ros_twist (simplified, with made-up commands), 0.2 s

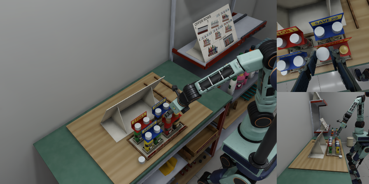R 393 259 212, 46 0 -89, 1 -100 0, 36. Base. Camera -187 918 1239, 56 -44 -70, -66 -75 -6

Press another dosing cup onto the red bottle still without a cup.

twist: {linear: {x: 0.004, y: 0.002, z: -0.071}, angular: {x: 0.00, y: 0.00, z: 0.00}}
gripper: {position: 0.000}
cmd_vel: {linear: {x: 0.000, y: 0.000}, angular: {z: 0.00}}
